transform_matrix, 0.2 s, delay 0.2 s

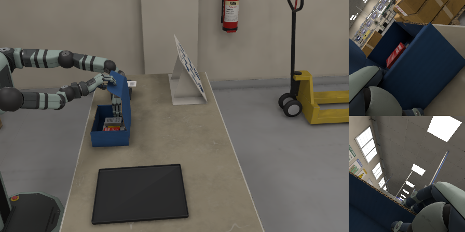R 626 -80 266, 77 42 -49, 54 0 84, 10, tips 12 27 104, 19 49 105, 3 50 105, -9 51 103. L 614 66 23, -1 -17 -99, 1 99 -17, 16, tips 12 -23 104, 18 -52 105, 3 -52 105, -11 -53 101. Base. Camera 823 -1608 975, 5 86 -50, 100 -6 -1
right matrix: -0.353 0.536 0.767 0.626 0.909 0.003 0.416 -0.080 0.221 0.844 -0.488 0.266; gripper: 0.010; thumb: 0.012 0.027 0.104; index: 0.019 0.049 0.105; middle: 0.003 0.050 0.105; ring: -0.009 0.051 0.103
left matrix: -1.000 0.005 -0.009 0.614 0.007 0.986 -0.167 0.066 0.008 -0.167 -0.986 0.023; gripper: 0.016; thumb: 0.012 -0.023 0.104; index: 0.018 -0.052 0.105; middle: 0.003 -0.052 0.105; ring: -0.011 -0.053 0.101
base: 0.000 0.000 0.000

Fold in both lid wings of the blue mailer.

right matrix: -0.353 0.535 0.767 0.626 0.909 0.002 0.417 -0.080 0.222 0.845 -0.487 0.265; gripper: 0.030; thumb: 0.013 0.017 0.104; index: 0.018 0.060 0.106; middle: 0.003 0.061 0.105; ring: -0.010 0.061 0.102
left matrix: -1.000 0.005 -0.010 0.614 0.006 0.986 -0.167 0.066 0.009 -0.167 -0.986 0.022; gripper: 0.030; thumb: 0.013 -0.017 0.104; index: 0.018 -0.060 0.105; middle: 0.003 -0.061 0.105; ring: -0.011 -0.061 0.102
